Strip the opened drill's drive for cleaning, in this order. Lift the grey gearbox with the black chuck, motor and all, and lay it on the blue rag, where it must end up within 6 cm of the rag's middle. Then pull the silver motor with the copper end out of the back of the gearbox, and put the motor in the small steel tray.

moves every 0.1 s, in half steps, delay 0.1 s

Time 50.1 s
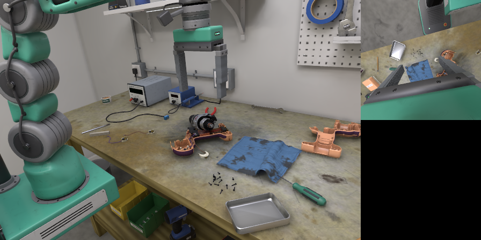C524 R508548394500600500427500569110e418489392

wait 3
Re491498505
hold
hold
R499502512500498498469e489502507
R498510526500494498500
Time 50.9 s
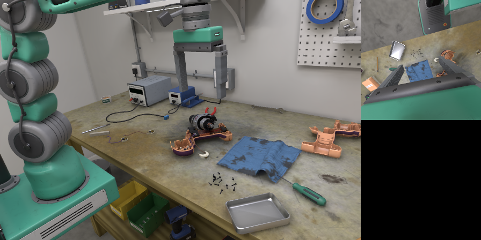C524 R508548394500600500427500569106e416488393

R491524553501486494500
R491534572499478490500
R488544589499468488500
R485548599497462486500
R487550603497458486500
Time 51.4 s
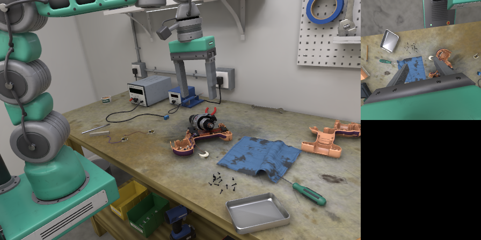C524 R507554407505600500419504558079e411488395

R487552603497456484500
R486552605498454482500
R486550605496452480500
R488550605494452479500
R488550605492452479500
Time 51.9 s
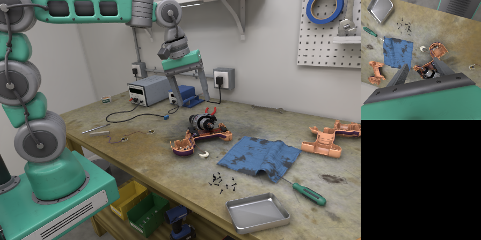C524 R503568435521598501404520520079e405488397

R489550601490452479500
R489548597488456479500
R490544589486462479500
R490540583486466481500
R491536579486470481500
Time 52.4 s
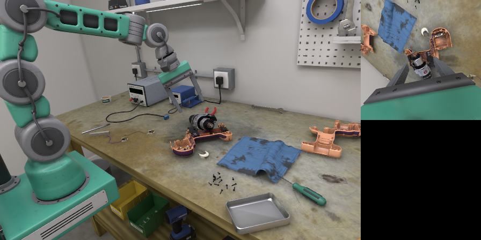C524 R501580458537593501409536482079e407489402

R491536577486474481500
R493538574486478481500
R491534572486482481500
R495526558487488485500
R494518540491494489500
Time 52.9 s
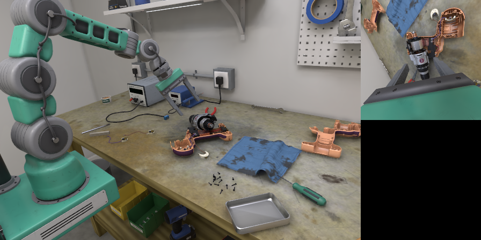C524 R500587475550587498420545461079e411492413

R498510518495496493500
R499504506498498498500
hold
hold
hold
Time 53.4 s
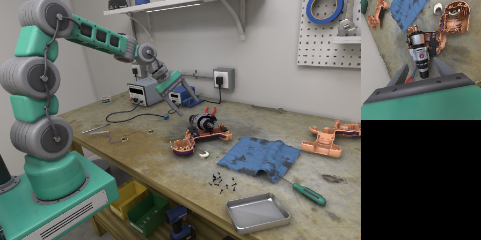C524 R499590480554584496423547456079e413494419

R504510502
R511526507500502500500
R521550514
R528564519500502500500
R533566513
R532556505
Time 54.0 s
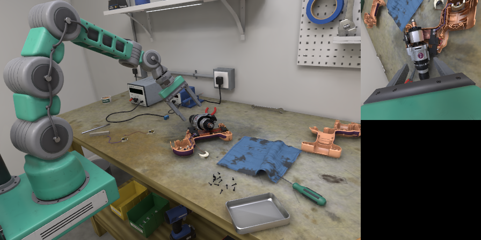C524 R502598482554584495423547457079e416497424

R526542498
R521530494
R519522494
R515516493
R508510497
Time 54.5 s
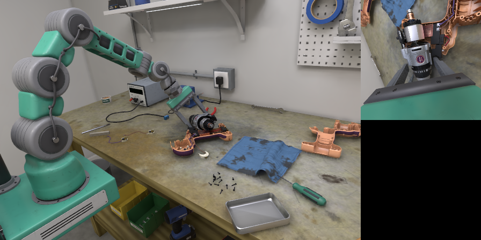C524 R509608482554584495422547457079e422502429

hold
hold
R500500500500502500460
R500500500500502500460
R500500500500500500460
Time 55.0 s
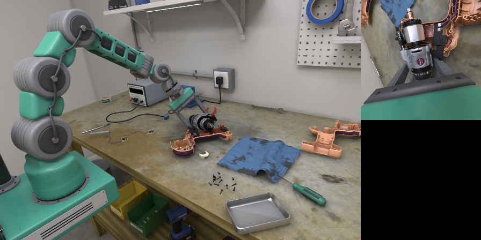C524 R510610481554584495422547458079e422502429

hold
R500500498500500500460
R500500500500500500490
R500500500500500500490
R500500500500500500490
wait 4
R500492500
R500486502
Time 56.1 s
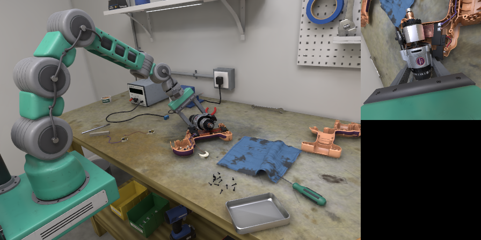C524 R510610482554584495422547458066e422502429

R499470506
R499452506
R500432504500502498500
R501422494500504498500
R516424477500506498500
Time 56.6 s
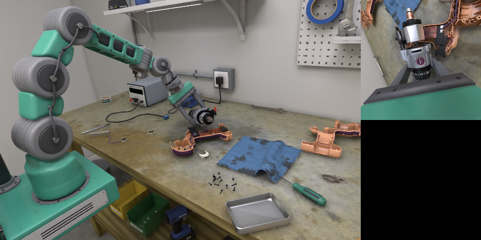C524 R510602482553585495422546458066e421500427

R532438457498508498500
R550462434498508498500
R558482419498508498500
R564492409500510498500
R565492407498510498500
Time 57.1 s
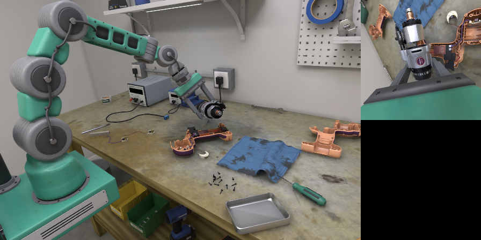C524 R518593471552585492420546463066e421497421

R564494409498510498500
R564494411498510498500
R564494409498510498500
R564494411498510498500
R564494411498510498500
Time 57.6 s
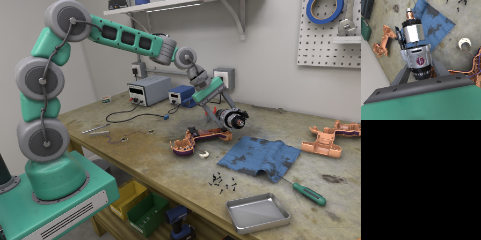C524 R536594446551585488416546470066e427497415

R562498413498510498500
R555510421498508498500
R546522438498508496500
R530532457
R516534475496504498500
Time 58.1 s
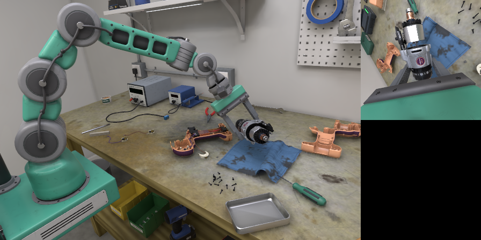C524 R549598427551585484415547476066e435500411

R505526490
R500514498498502498500
R500504502
hold
hold
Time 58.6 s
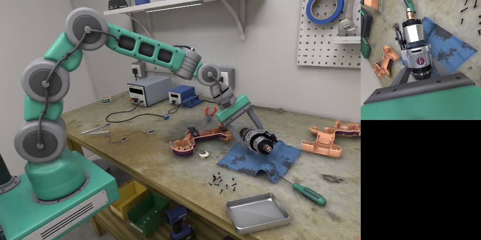C524 R551604425551584483415547477066e439503412

hold
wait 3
R496490498
hold
hold
hold
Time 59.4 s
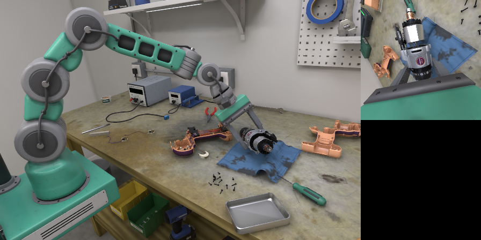C524 R551604425551584483415547477066e439503412

hold
R498500502498500502500
R498508502497500506500
R498520502501502514500
R498522502504502520500
R496520502508504525500
R496512502510504527500
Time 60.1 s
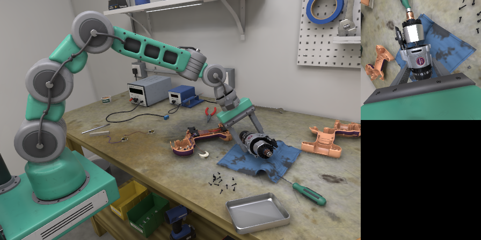C524 R551608425542589484410539479066e443506412

R496506502511504529500
R498502502511504531500
R500498502509504531500
R500496502509504531500
R502496502507502531500
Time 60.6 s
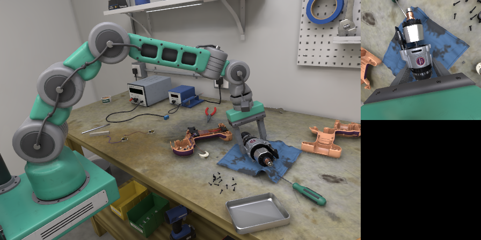C524 R550612426517598492402516485066e454513410

R504496500503500530500
R504496500502500526500
R502504500502500522520
hold
R498500498
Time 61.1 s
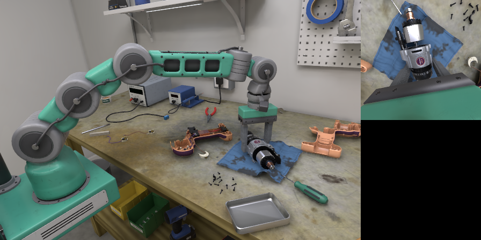C524 R551613427493600497401493487066e466528409

hold
R496504502500500502500
hold
hold
hold
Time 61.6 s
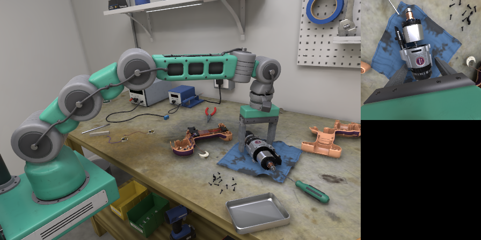C524 R551613426491600498401491487086e467531409

hold
hold
hold
R500502500
hold
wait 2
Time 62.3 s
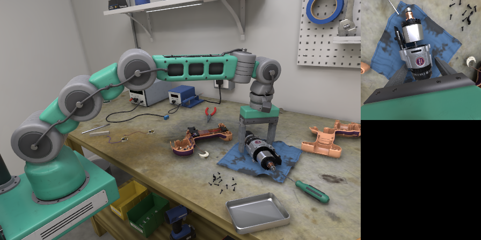C524 R551613426491600498401491487086e467531409

R500486500
R502470500500502500500
R506448503500514498500
R506438501502532496500
R505442492505554492500
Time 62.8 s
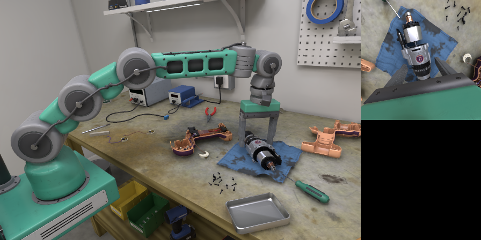C524 R551608427491600498401491490086e467530409

R504454482507572491500
R501472470509582489500
R499484464511586489500
R496490457511586489500
R498494456509584491464
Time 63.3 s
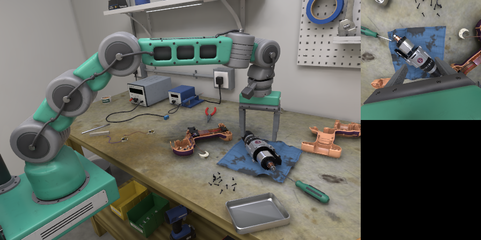C524 R552598421502600507415498552086e461519402

R498498454509584491500
R499500450507584491500
R497500445507580491500
R497500445507574491500
R498502454505558492500
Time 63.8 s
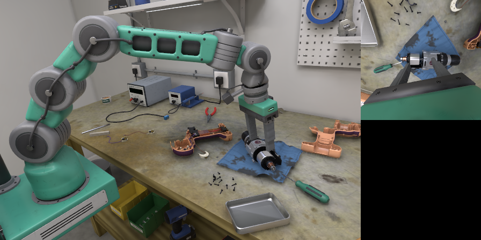C524 R552598409516598507467498594062e452508397

R497502468503538494500
R499502484502518498500
hold
hold
hold
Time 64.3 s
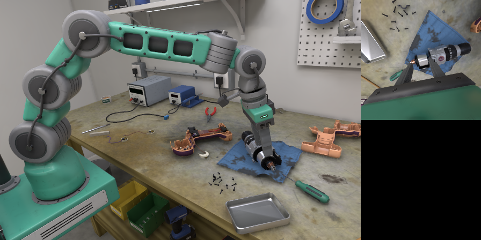C524 R551598403520598506490496599050e448505395

hold
hold
R502510500
R504518500498498500500
R506524501
R506520505500496500500
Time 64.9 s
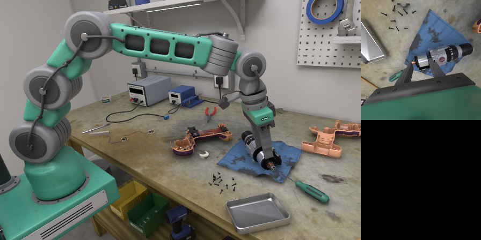C524 R552601403520598505489497599050e449506395

R503514506
R503508508
R501508506498500500500
R501512506496502500500
R502516504494502499500
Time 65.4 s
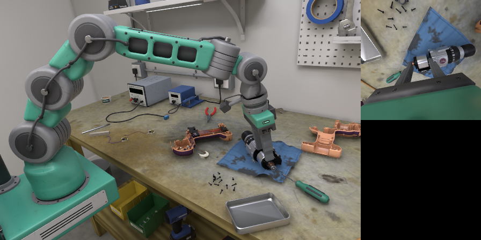C524 R552603404520598505488497599050e451507396

R502516504492502499500
R502514502486502497500
R502514502484504497500
R502510502488502499500
hold
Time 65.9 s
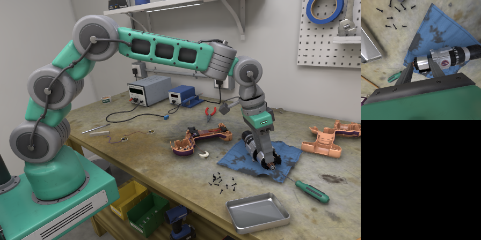C524 R553606404522598496490506599050e451508399

hold
hold
hold
R500502502498500500497
hold
hold
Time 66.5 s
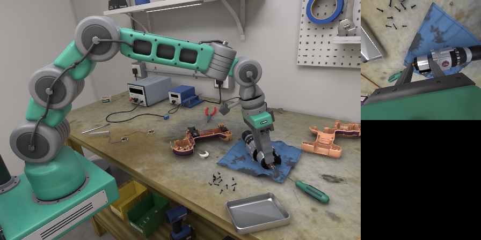C524 R553606404521598494490508599050e451509400

hold
hold
R500500500500500500497
hold
R500500500500500500497
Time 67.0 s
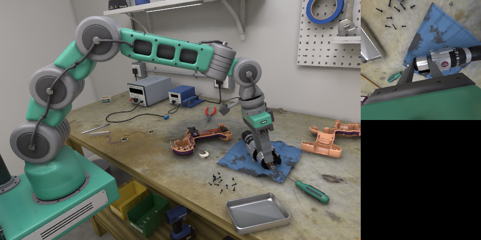C524 R553607405521598494490508599044e451509400

hold
hold
R500500500500500500497
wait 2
R500500498496502500496
R500500498490502499500
R500500498488502499500
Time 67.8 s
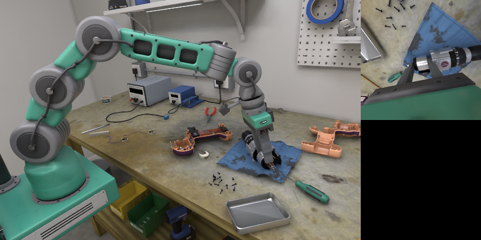C524 R553607405521597494491508599043e451509401

R500500498486502497500
R500500496484504497500
R500500496484504499500
R500502496484504499500
R501504494484504499500
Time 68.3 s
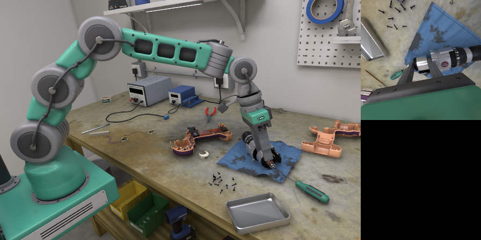C524 R553605405522596486492516598044e451509404

hold
R501508492
R503512488500500500500
R503512486506498501500
R503510484512498501500
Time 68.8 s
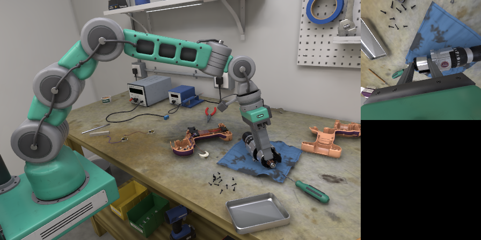C524 R553605405522596483493519598044e452510405

R501508486512498501500
R501502492508498501500
R500500496
hold
hold
